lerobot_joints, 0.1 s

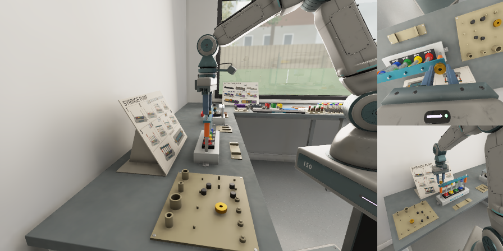R joints 41 22 17 100 -7 60 -172, 492 -229 213, -1 0 -100, 50 87 0, 29. Torso joints 491. Camera 679 421 338, -17 -95 -26, -98 18 -1
{"j1.pos": 40.9, "j2.pos": 21.6, "j3.pos": 16.6, "j4.pos": 99.9, "j5.pos": -7.1, "j6.pos": 60.1, "j7.pos": -171.7, "grip.pos": 26, "t1.pos": 491.1}

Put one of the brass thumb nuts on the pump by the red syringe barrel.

{"j1.pos": 40.9, "j2.pos": 22.0, "j3.pos": 16.5, "j4.pos": 100.5, "j5.pos": -7.3, "j6.pos": 59.0, "j7.pos": -171.5, "grip.pos": 17, "t1.pos": 491.1}
